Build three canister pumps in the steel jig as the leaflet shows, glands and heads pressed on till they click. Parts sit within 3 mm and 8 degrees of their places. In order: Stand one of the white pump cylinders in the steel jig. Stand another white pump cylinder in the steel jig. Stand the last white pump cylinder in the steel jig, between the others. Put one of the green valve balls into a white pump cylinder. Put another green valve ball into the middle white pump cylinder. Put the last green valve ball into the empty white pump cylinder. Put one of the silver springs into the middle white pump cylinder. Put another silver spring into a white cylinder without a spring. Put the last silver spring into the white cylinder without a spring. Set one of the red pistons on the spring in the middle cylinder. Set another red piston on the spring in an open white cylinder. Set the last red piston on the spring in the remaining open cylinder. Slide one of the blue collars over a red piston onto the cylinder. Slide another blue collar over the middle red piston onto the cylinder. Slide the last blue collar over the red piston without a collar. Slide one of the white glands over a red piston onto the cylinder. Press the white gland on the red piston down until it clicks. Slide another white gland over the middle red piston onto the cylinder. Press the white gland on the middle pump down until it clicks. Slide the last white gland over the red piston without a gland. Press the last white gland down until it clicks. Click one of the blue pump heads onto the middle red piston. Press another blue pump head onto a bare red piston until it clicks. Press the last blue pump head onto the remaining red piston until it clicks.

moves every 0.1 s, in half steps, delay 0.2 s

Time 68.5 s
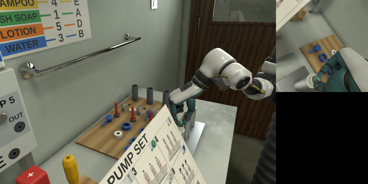C525 R534593388500600500400500501002t517534624i517555626m506545563r490543556l478542551e623577420

Rt500496500i500504500
Rt500490500i499513499m500500502r500499502l500499501
Rt500484500i499519499m500500504r500496504l501497503
Rt499490500i499515500m500499504r500499505l500499504
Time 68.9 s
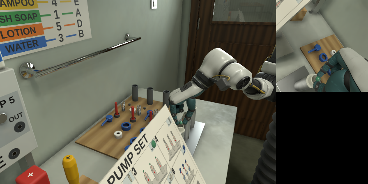C525 R534593388500600500400500501005t516531624i517557626m506545563r490543556l478542551e623578420

Ri499507500m500498508r500497505l501498504
Rm500499507r500500506l501499506
Rm500500506
R501498504l500500503
